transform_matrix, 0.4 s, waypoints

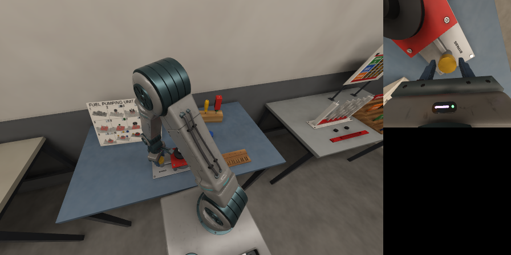R 388 199 76, 0 0 -100, -85 53 0, 57. Base. Camera -2 127 759, 63 -19 -75, -29 -96 0
matrix: -0.532 -0.847 0.004 0.388 -0.847 0.532 0.005 0.199 -0.006 -0.001 -1.000 0.076; gripper: 0.057
base: 0.000 0.000 0.000

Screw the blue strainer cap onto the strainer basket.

matrix: -0.233 -0.972 0.002 0.408 -0.972 0.233 -0.003 0.177 0.002 -0.002 -1.000 0.142; gripper: 0.086
